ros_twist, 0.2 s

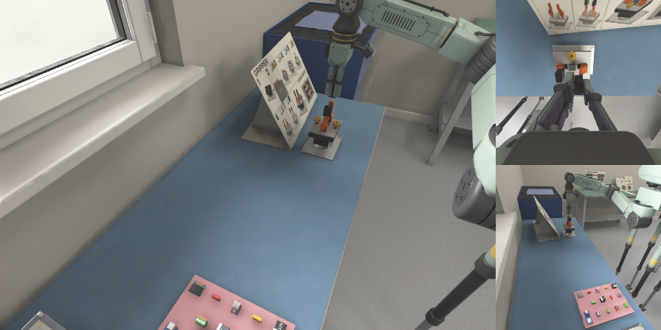R 622 -372 208, 0 0 -100, 8 -100 0, 14. Base. Camera 405 480 627, 41 -63 -66, -85 -53 -2

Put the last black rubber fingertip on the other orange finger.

twist: {linear: {x: 0.001, y: -0.006, z: -0.007}, angular: {x: 0.02, y: 0.00, z: 0.04}}
gripper: {position: 0.000}
cmd_vel: {linear: {x: 0.000, y: 0.000}, angular: {z: 0.00}}
